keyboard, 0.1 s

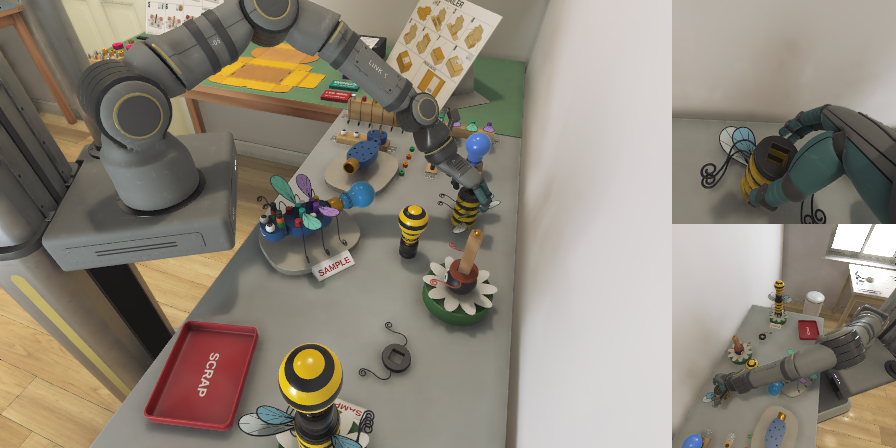R 275 518 617, 32 92 22, 54 1 -84, 65, tips 13 0 105, 20 78 105, 5 78 105. Base. Camera 594, -1 70 72, 100 2 0

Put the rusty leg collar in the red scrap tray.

> a2 r9 s7 q1 l1
